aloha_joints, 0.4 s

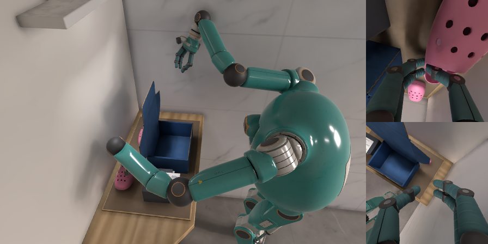R joints 130 -18 92 82 -69 -115 6, 561 -95 352, 28 33 -90, 83 -56 6, 25, tips 0 -22 145, 12 21 146, -12 21 146. L joints 63 54 -33 64 -93 86 47, 592 304 44, 10 -40 -91, 85 51 -13, 0, tips 0 4 143, 12 -9 145, -12 -10 145. Torso joints 468. Base. Camera 60 828 901, 36 -67 -65, -88 -47 0
[1.105, 0.943, -0.567, 1.115, -1.628, 1.510, 0.815, 0.00, 0.000, 0.004, 0.143, 0.012, -0.009, 0.145, -0.012, -0.010, 0.145, 2.265, -0.313, 1.612, 1.425, -1.208, -2.013, 0.107, 0.20, 0.000, -0.022, 0.145, 0.012, 0.021, 0.146, -0.012, 0.021, 0.146, 0.468, 0.000, 0.000, 0.000]

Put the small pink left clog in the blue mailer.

[1.110, 0.947, -0.566, 1.120, -1.624, 1.517, 0.821, 0.00, 0.000, -0.013, 0.134, 0.012, 0.005, 0.140, -0.012, 0.004, 0.140, 2.265, -0.313, 1.612, 1.426, -1.208, -2.013, 0.106, 0.20, 0.000, -0.023, 0.145, 0.012, 0.021, 0.146, -0.012, 0.021, 0.146, 0.468, 0.000, 0.000, 0.000]
